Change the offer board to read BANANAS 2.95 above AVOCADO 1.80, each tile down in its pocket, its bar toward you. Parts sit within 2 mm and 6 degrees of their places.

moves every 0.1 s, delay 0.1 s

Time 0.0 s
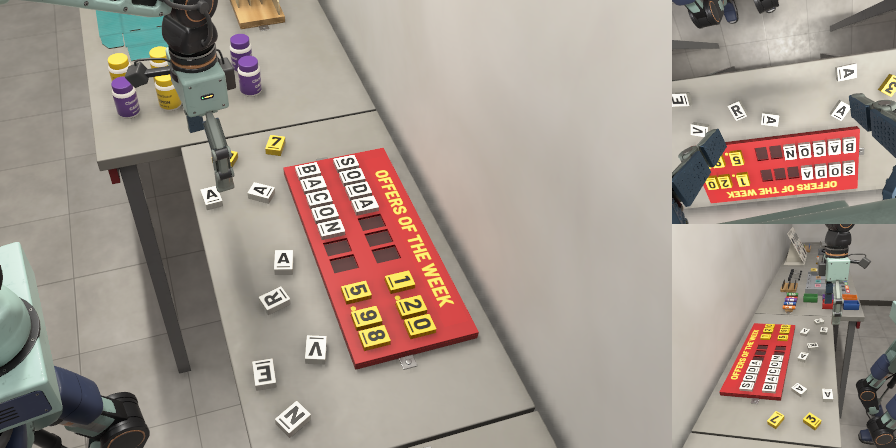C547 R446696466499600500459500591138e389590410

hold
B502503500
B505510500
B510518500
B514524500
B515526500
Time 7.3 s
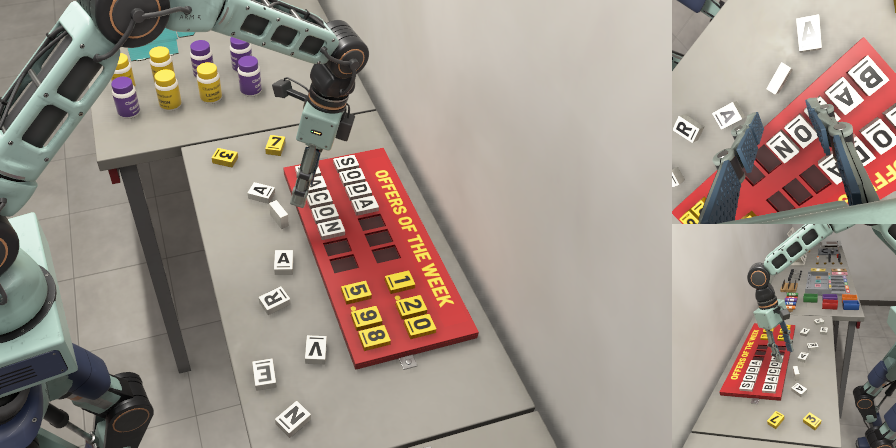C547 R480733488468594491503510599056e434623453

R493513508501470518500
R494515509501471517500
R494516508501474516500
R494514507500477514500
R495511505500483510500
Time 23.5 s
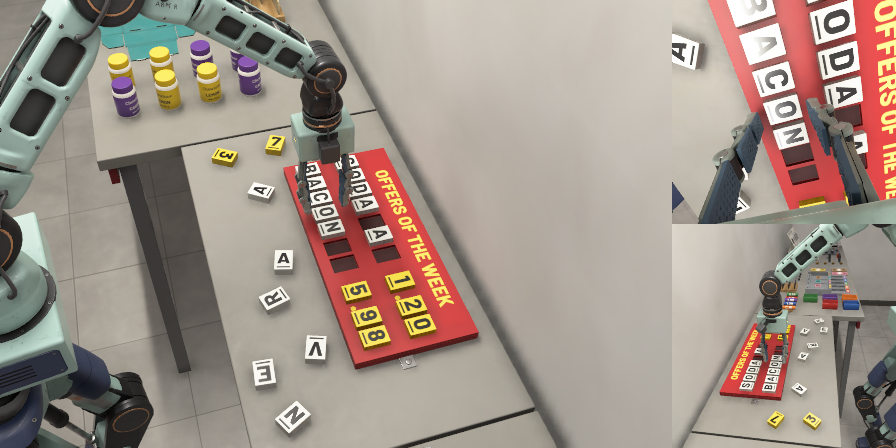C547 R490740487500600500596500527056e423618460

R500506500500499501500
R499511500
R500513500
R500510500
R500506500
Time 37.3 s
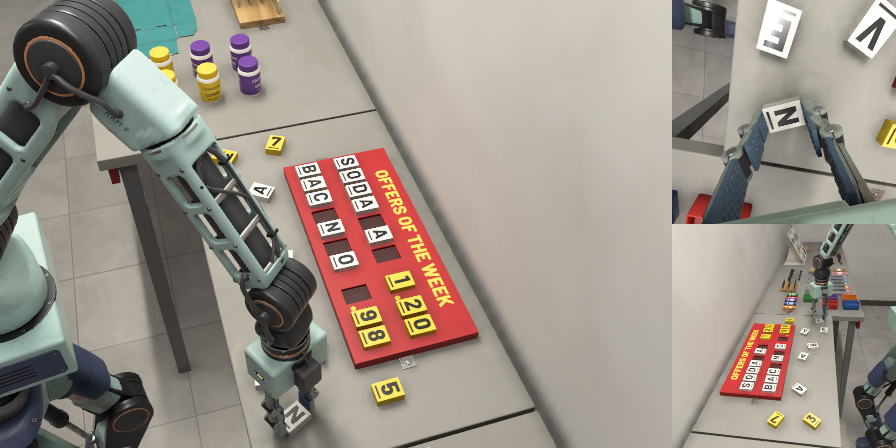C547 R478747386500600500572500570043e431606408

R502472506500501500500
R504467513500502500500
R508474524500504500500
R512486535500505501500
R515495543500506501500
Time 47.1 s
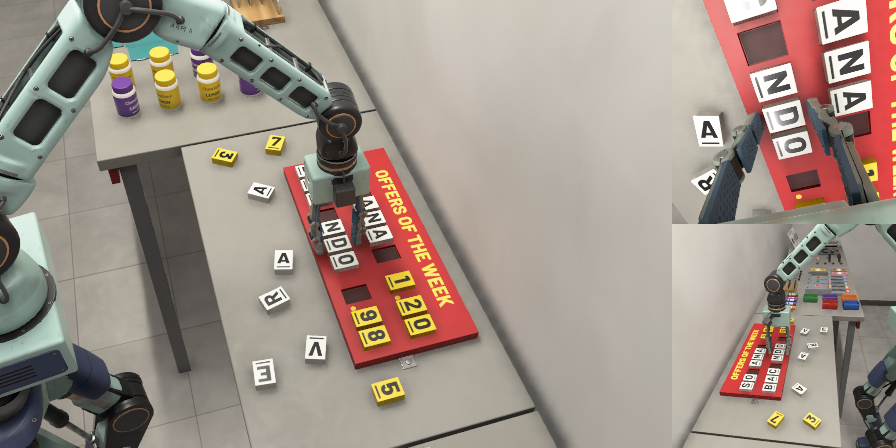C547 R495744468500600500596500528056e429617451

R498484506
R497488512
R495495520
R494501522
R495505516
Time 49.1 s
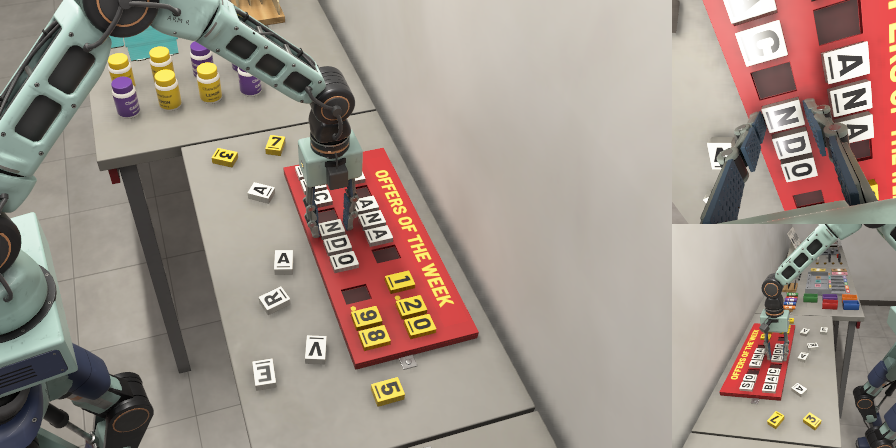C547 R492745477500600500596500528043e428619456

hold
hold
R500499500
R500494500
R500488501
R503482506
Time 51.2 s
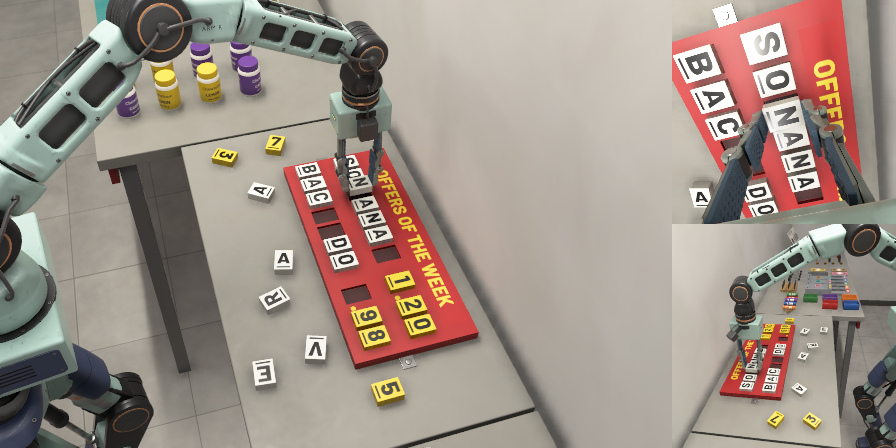C547 R506742502500600500596500528043e434636466

R500507500
R500505500
R500504500
R500503500
hold
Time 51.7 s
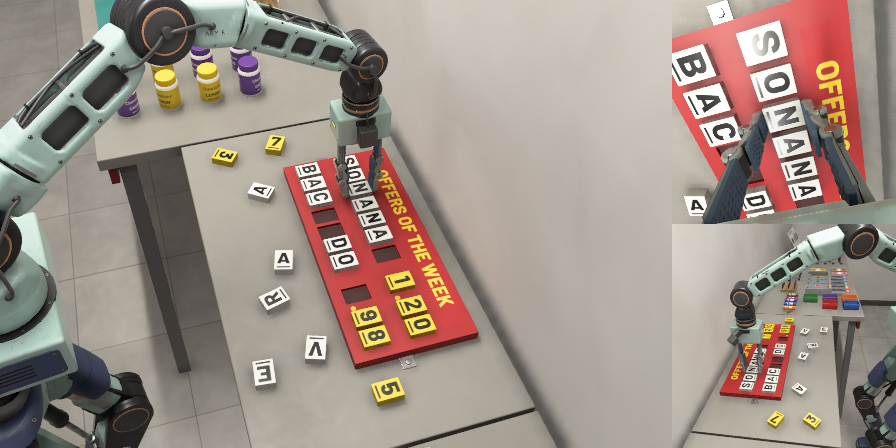C547 R506745502500600500596500528043e435637466

hold
R500500500500500500513
hold
hold
hold
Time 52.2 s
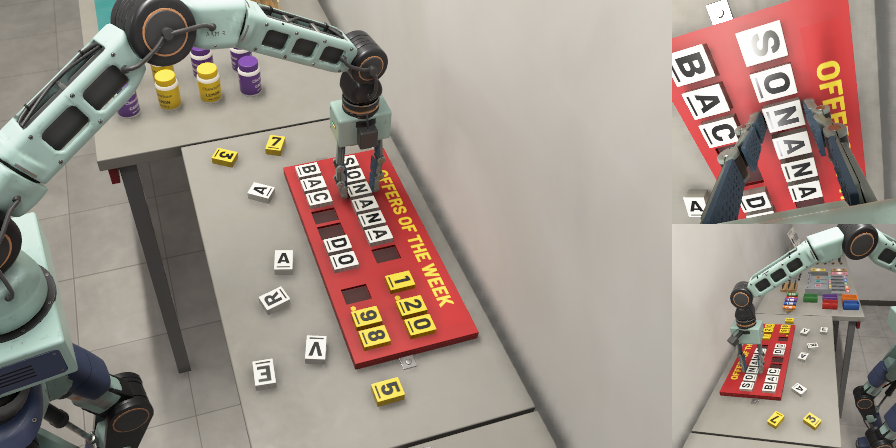C547 R506745502500600500596500528056e435637466

R500499500
R500493500
R499487499
R493483498
R484484495
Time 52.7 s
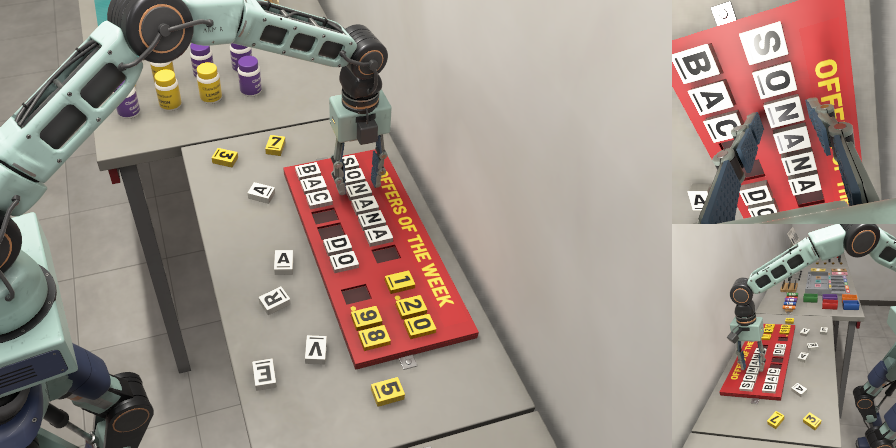C547 R504741501500600500596500528056e433634465

R469490491
R458498488
R463503490500501500500
R476506493
R490505497
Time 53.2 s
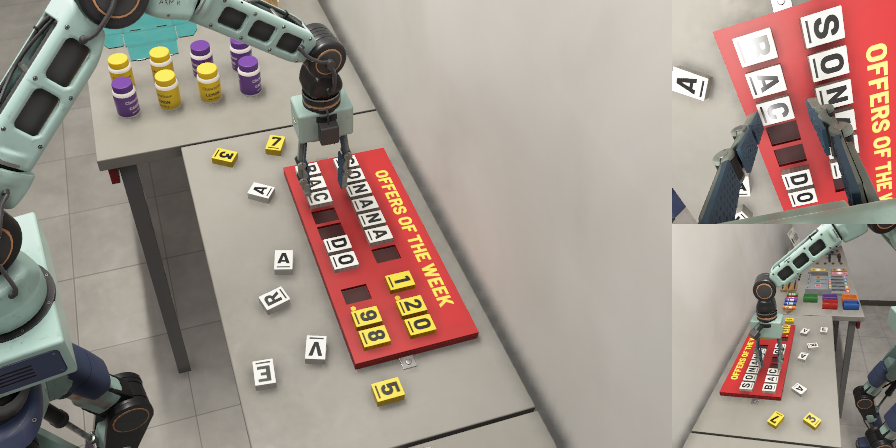C547 R488739496501600500596499527056e422620463

hold
hold
hold
R500505499
R500511500500499500500
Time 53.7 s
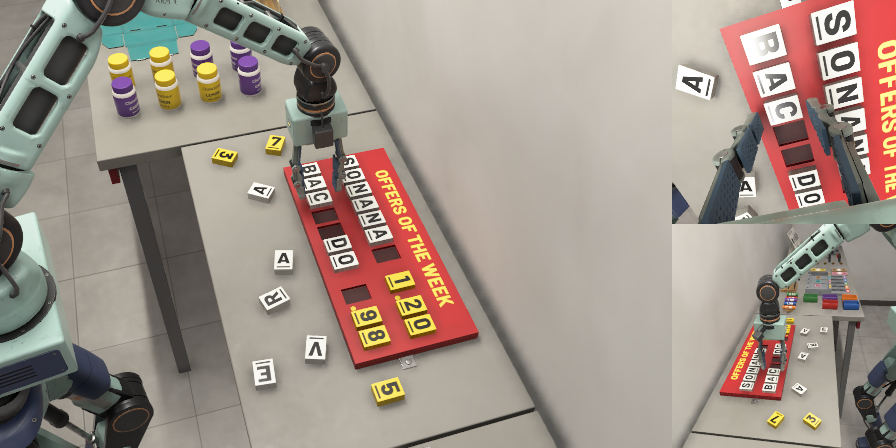C547 R487741496500600500596500527056e422621463

R500513500
R500511500
R500506500
hold
hold
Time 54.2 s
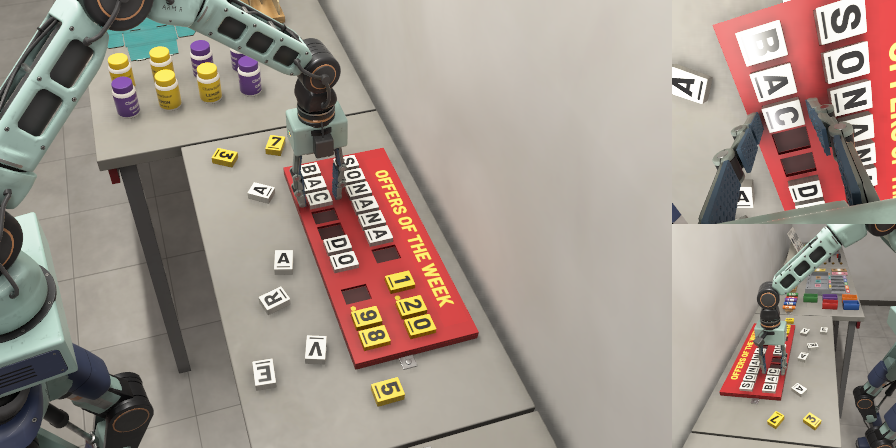C547 R487745496500600500596500528056e424623464

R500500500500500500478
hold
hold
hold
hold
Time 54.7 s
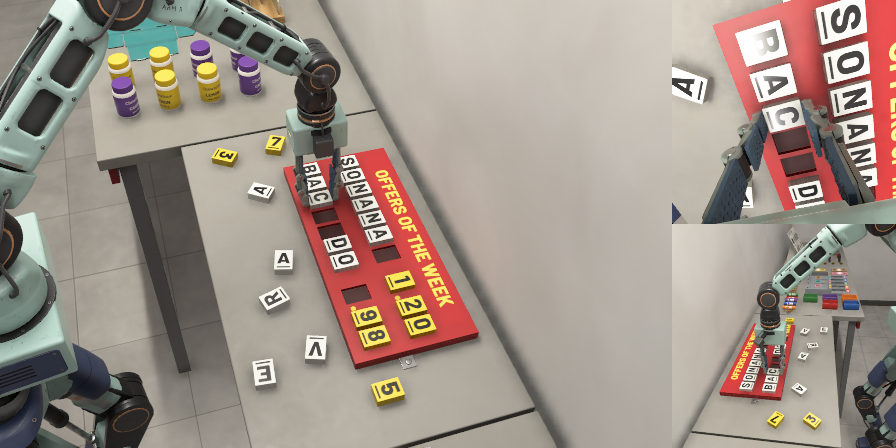C547 R487745496500600500596500528043e424623464

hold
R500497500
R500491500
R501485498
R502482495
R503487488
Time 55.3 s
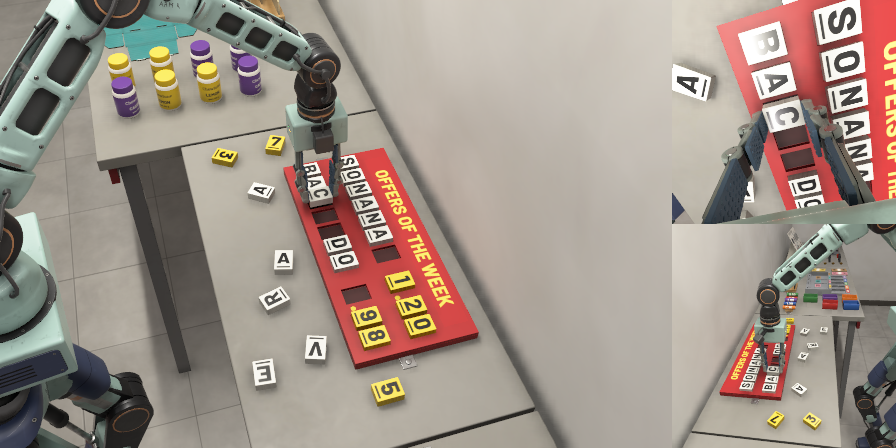C547 R487740495500600500596500528043e422620463

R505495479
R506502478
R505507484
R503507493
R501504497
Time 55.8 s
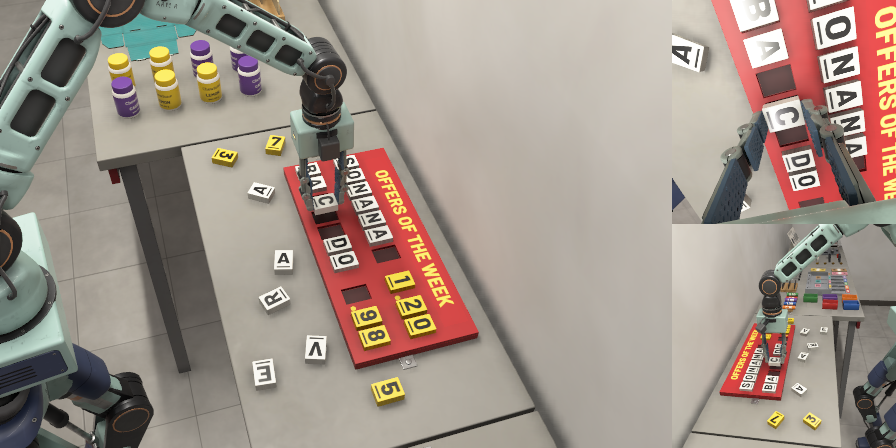C547 R490740487500600500596500528044e424618459

R500501499
hold
hold
R500505500
R499509499
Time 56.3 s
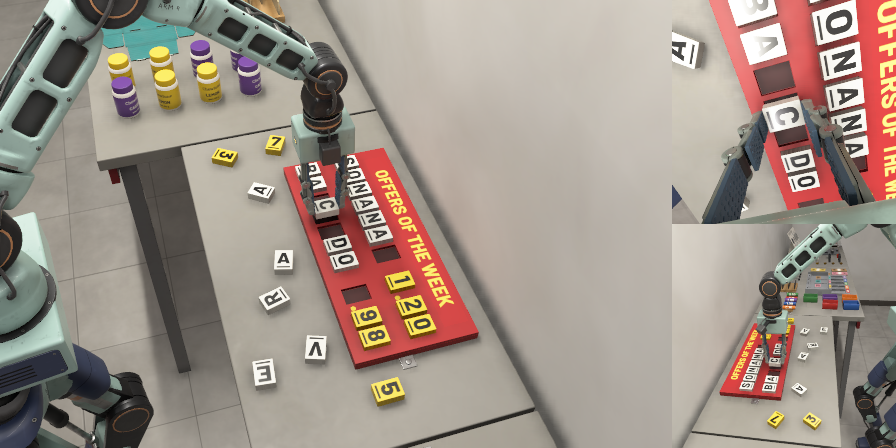C547 R490741487500600500596500528043e424619459

R500509500
R500507500
R500505500
R500504500
R500502500
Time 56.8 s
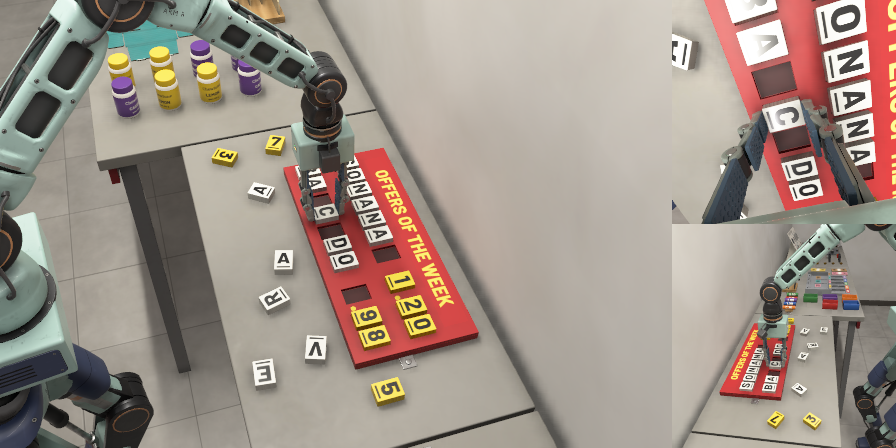C547 R490745487500600500596500528043e425621460

R500501500
hold
hold
R500501500500500500513
hold
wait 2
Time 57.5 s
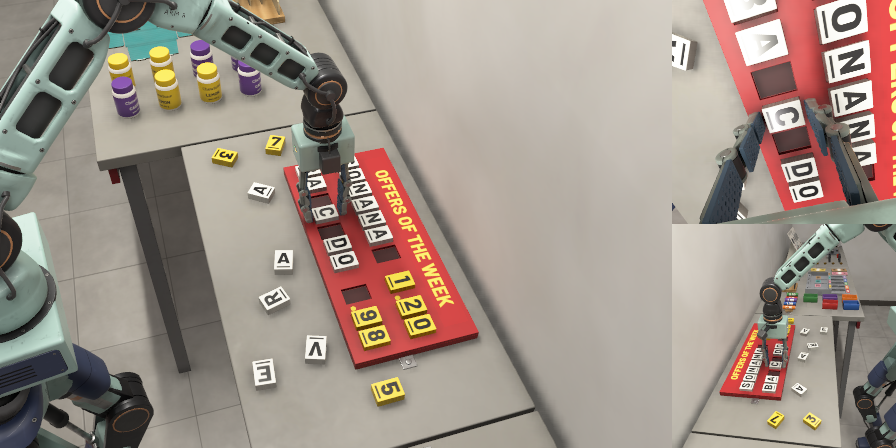C547 R490745487500600500596500528056e426621460

R500496500
R500490500
R502484503
R505481509
R510485520
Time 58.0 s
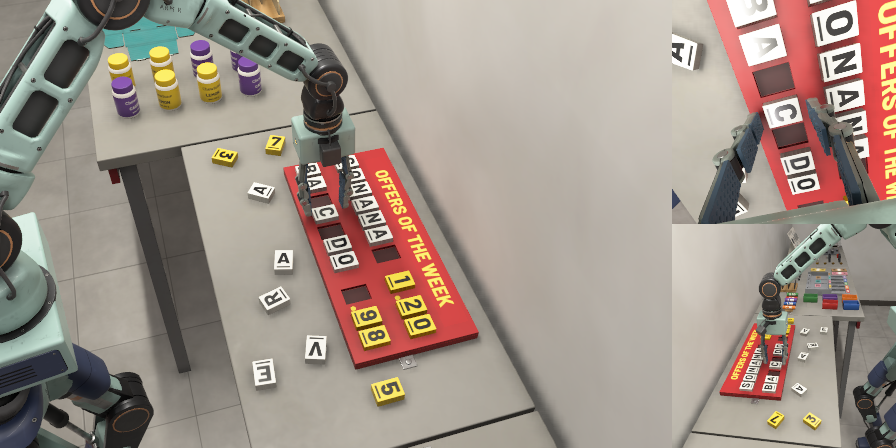C547 R491738489500600500596500528056e424619460

R518491533
R522498541
R523502543
R519505536
R513508525
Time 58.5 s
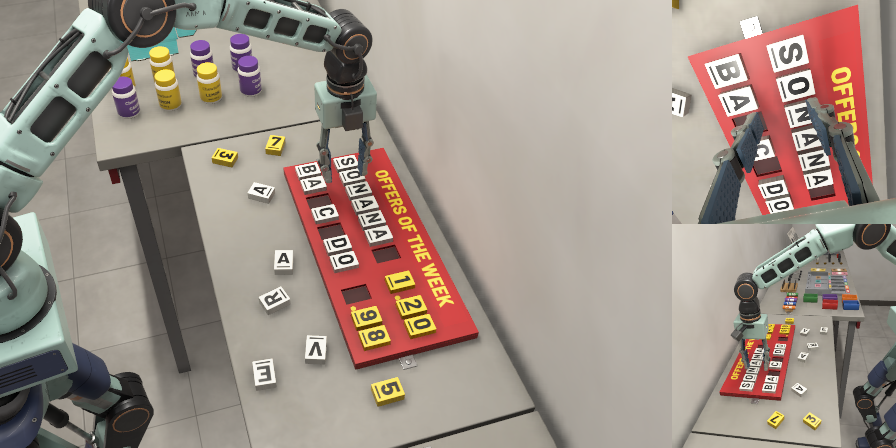C547 R501738508499600499596501528056e431634468

R507507513
R503503505
hold
hold
R501506500
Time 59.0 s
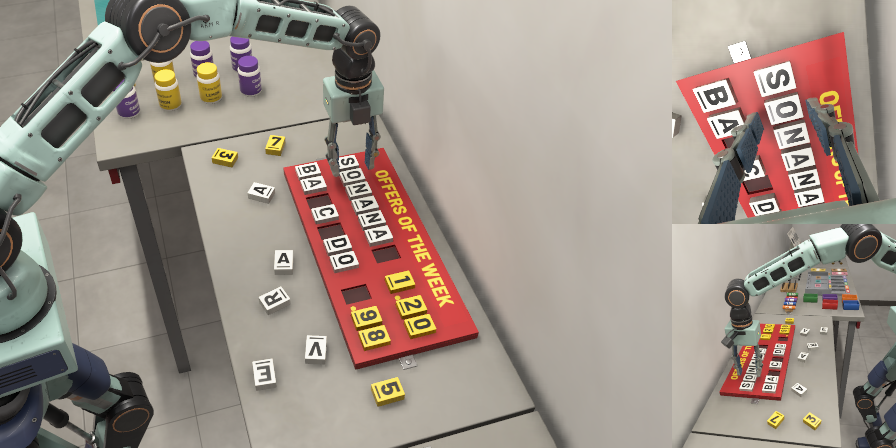C547 R503740511500600500596500528056e432638469

R501511500
R500513500
R500511500
R500507500
hold
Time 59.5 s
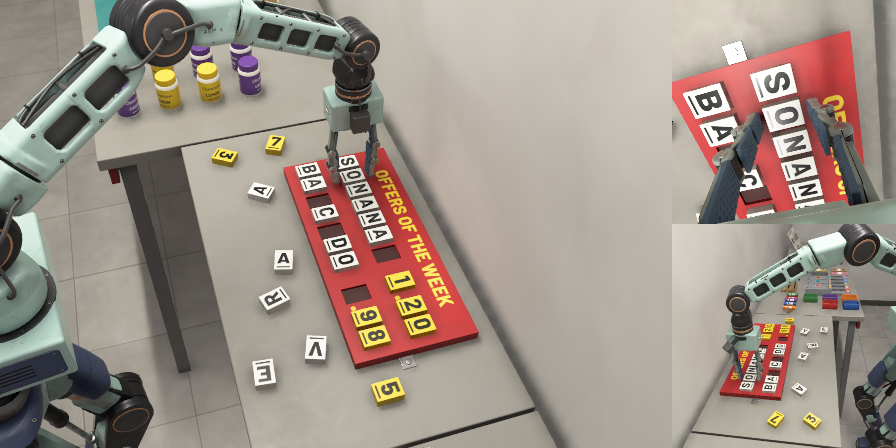C547 R503745511500600500596500528056e433641470

hold
R500500500500500500478
hold
hold
hold
hold
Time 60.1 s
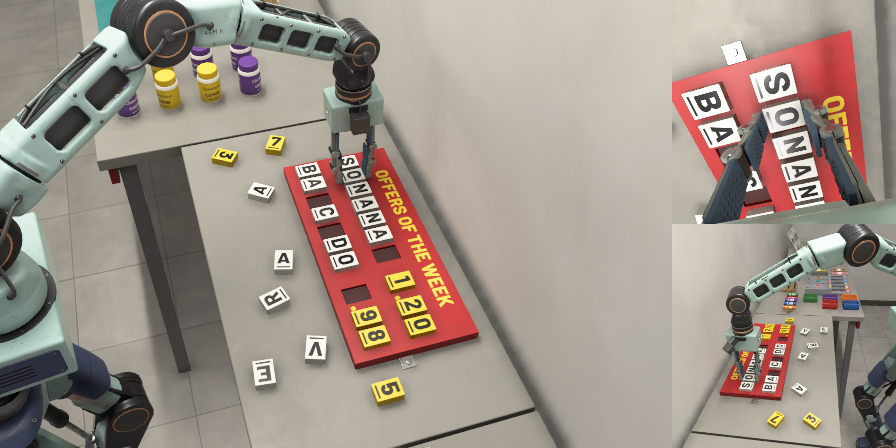C547 R503745511500600500596500528043e433641470

hold
R500499500
R500494500
R500488499
R496482496
R491481492
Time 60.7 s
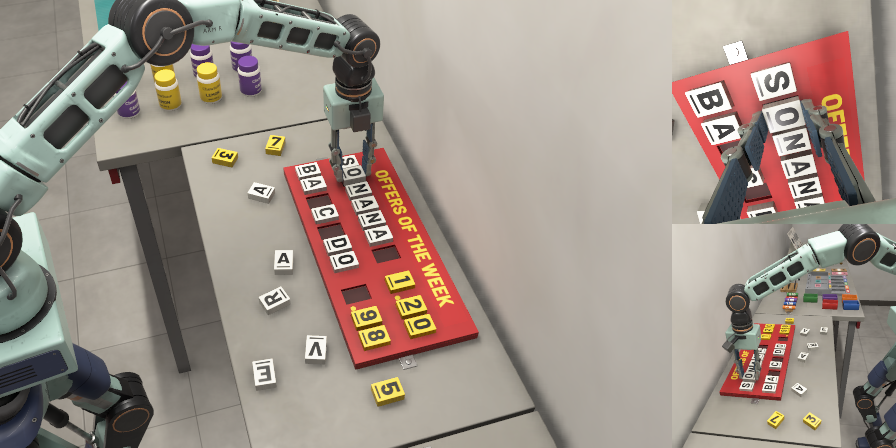C547 R503742511500600500596500528043e432637469

R483485485
R476493478
R472500474
R473504475
R480509481
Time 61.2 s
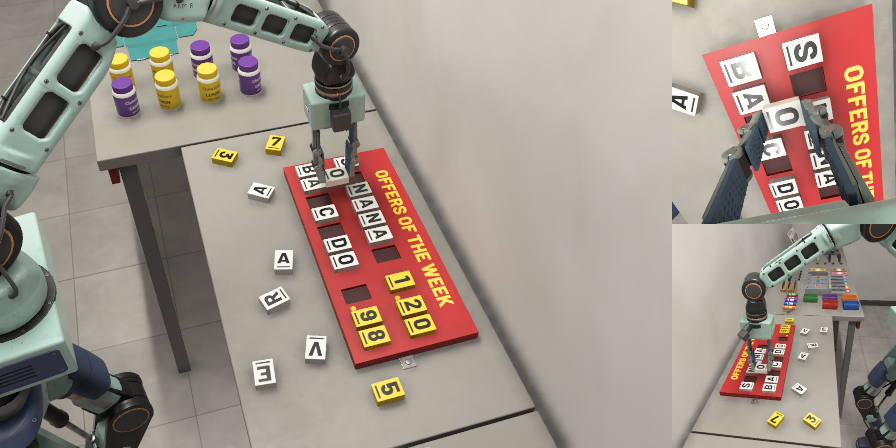C547 R492737501500600501596499528043e423622464

R488510488
R495507495
hold
hold
R500500500
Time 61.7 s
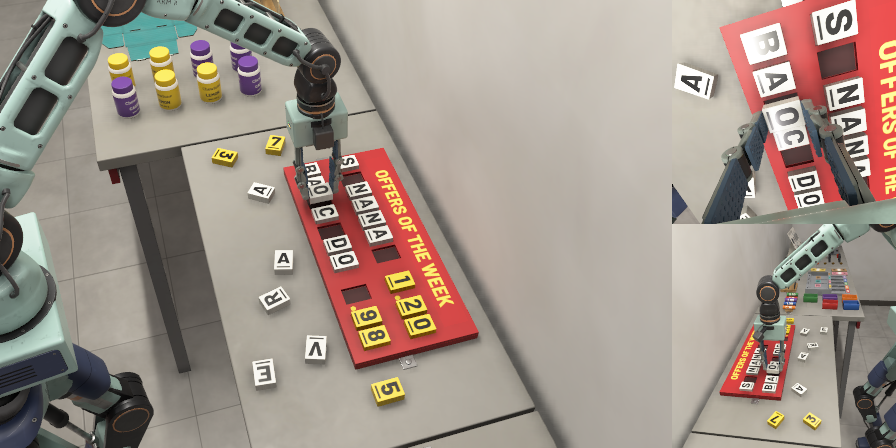C547 R487740496500600500596500528043e422621463

R500501500
R500505500
R499509500
R499510500
R500508500
R501505500
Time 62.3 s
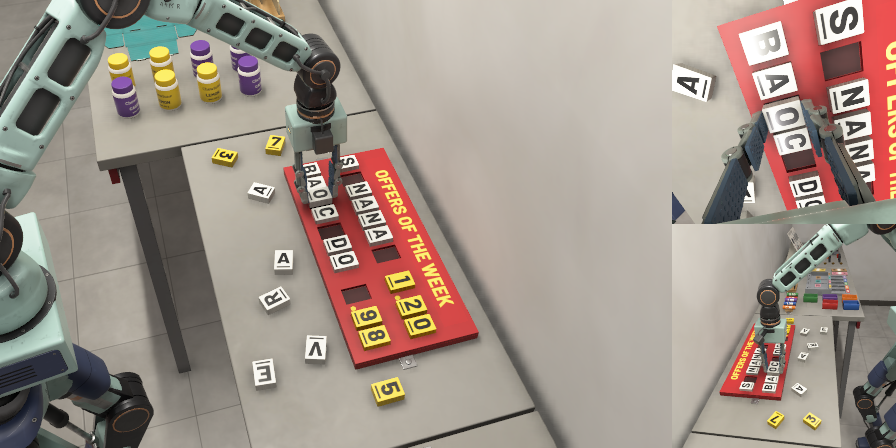C547 R487744496500600500596500528043e423622464

R500504500
hold
hold
hold
R500501500500500500513
hold
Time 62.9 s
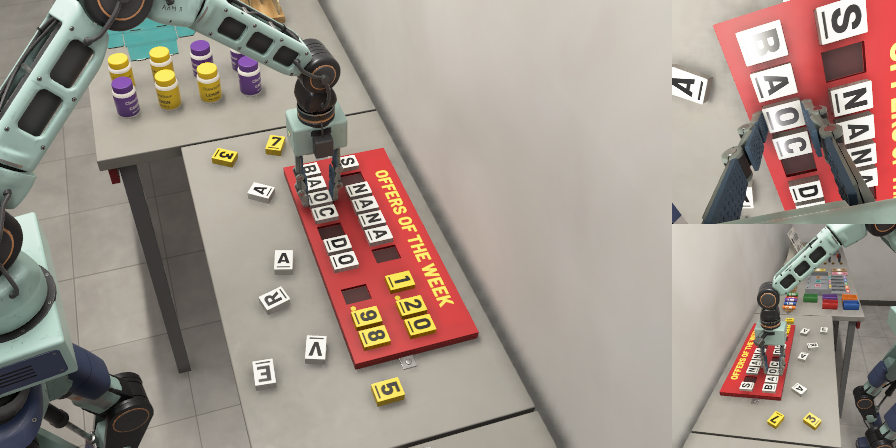C547 R487745496500600500596500528043e424623464

hold
hold
hold
hold
R500496500
R500489500
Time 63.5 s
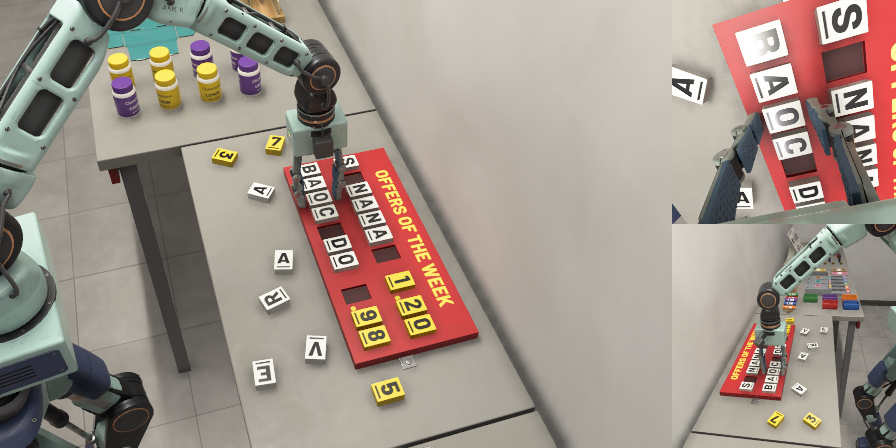C547 R487745496500600500596500528056e423623464

R499485502
R499484506
R497488513
R494494520
R494500521
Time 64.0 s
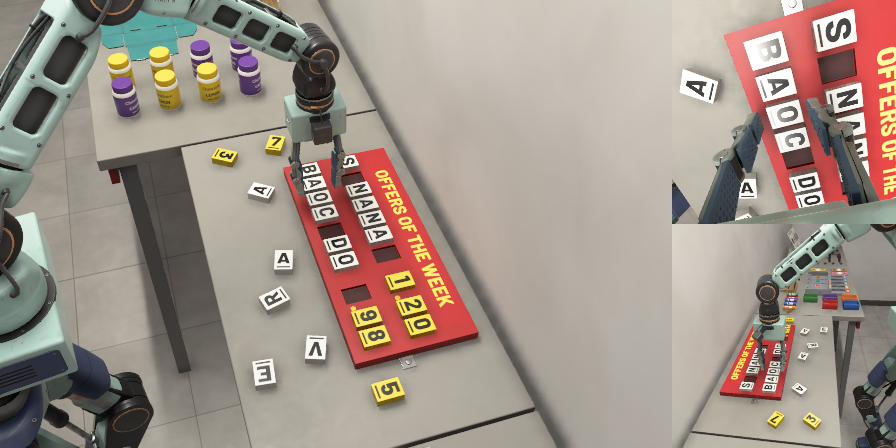C547 R485738501500600500596500528056e421621465

R496504516
R498505508
R499503503
hold
hold
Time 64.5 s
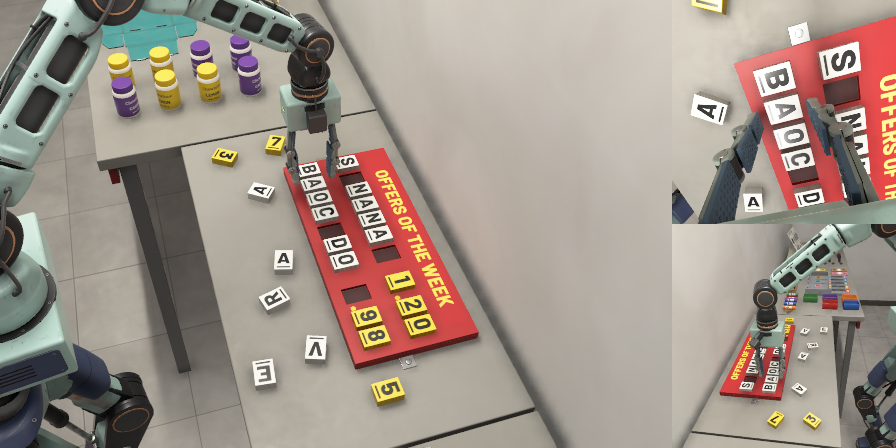C547 R484740506500600500596500528056e420623467

R500505500
R500511500
R500513500
R500511500
R500506500
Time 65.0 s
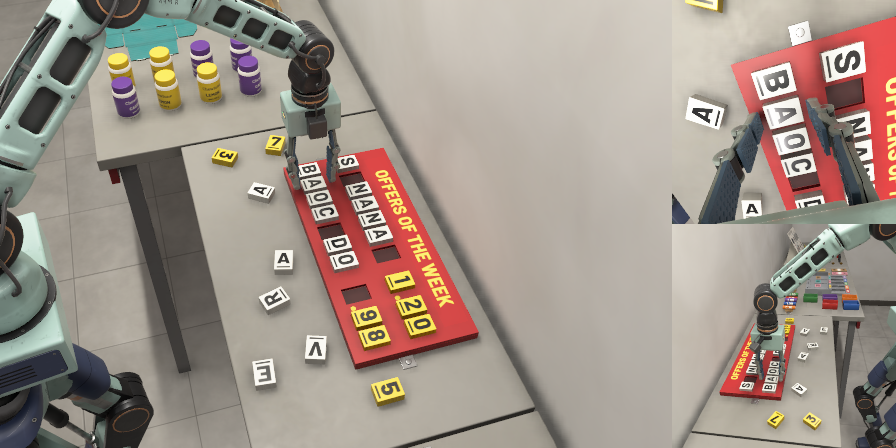C547 R484744506500600500596500528056e422625468

hold
hold
R500500500500501500478
hold
R500500500500500500500
